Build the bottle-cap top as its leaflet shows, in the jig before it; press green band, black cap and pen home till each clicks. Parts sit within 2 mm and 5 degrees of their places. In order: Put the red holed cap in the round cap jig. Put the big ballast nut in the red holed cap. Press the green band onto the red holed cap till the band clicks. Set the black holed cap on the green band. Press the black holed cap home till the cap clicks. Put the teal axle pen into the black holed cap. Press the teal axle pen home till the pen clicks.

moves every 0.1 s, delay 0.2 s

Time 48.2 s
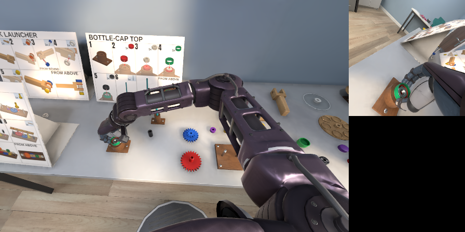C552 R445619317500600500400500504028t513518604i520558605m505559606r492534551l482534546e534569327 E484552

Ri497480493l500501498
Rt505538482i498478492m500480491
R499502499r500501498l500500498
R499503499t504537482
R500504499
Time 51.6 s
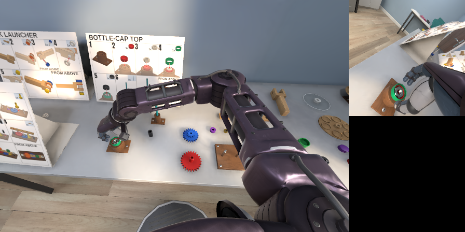C552 R448613318500600500400500504042t513512604i520566605m505566605r492534555l482533549e539564328 E484552

R541495511
R534499509
R523500506
R511500502
hold
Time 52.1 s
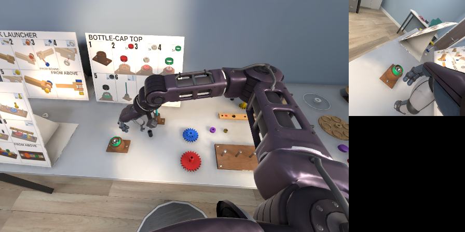C552 R468609323499600500400499504042t513512604i520566605m505566605r492534555l483533550e558562326 E484552

hold
hold
B500501496
B498502486
R499500499 B496504472
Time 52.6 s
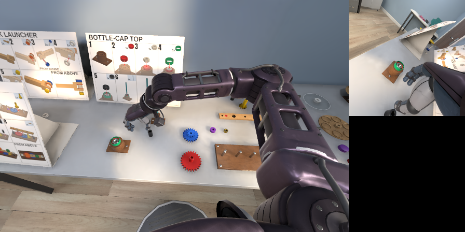C552 R469609324500600500400500504042t513512604i520566605m505566605r492534555l483533550e559562325 E484552

B494507458
B493510445
B492511435
B492512428
B491512427
